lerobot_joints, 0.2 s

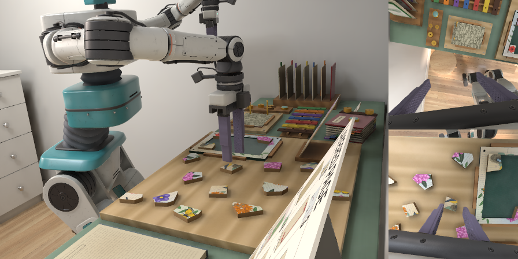R joints 96 50 -103 102 -88 80 -102, 466 -245 866, 1 0 -100, 44 90 1, 53. L joints 111 69 -83 114 -72 111 -132, 370 328 1054, 0 0 -100, 0 -100 0, 128. Torso joints 329. Base. Camera 518 -1116 1203, -16 94 -30, 99 15 -7
{"right_j1.pos": 95.8, "right_j2.pos": 49.9, "right_j3.pos": -102.9, "right_j4.pos": 102.0, "right_j5.pos": -88.4, "right_j6.pos": 80.5, "right_j7.pos": -102.5, "right_grip.pos": 41, "left_j1.pos": 110.6, "left_j2.pos": 69.1, "left_j3.pos": -83.1, "left_j4.pos": 113.5, "left_j5.pos": -71.9, "left_j6.pos": 110.6, "left_j7.pos": -131.8, "left_grip.pos": 100, "t1.pos": 329.0, "forward.pos": 0.0, "left.pos": 0.0, "turn_left.pos": 0.0}

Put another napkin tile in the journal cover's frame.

{"right_j1.pos": 94.8, "right_j2.pos": 51.0, "right_j3.pos": -103.5, "right_j4.pos": 102.2, "right_j5.pos": -89.2, "right_j6.pos": 79.7, "right_j7.pos": -105.3, "right_grip.pos": 41, "left_j1.pos": 110.6, "left_j2.pos": 69.1, "left_j3.pos": -83.1, "left_j4.pos": 113.6, "left_j5.pos": -71.9, "left_j6.pos": 110.6, "left_j7.pos": -131.8, "left_grip.pos": 100, "t1.pos": 329.0, "forward.pos": 0.0, "left.pos": 0.0, "turn_left.pos": 0.0}
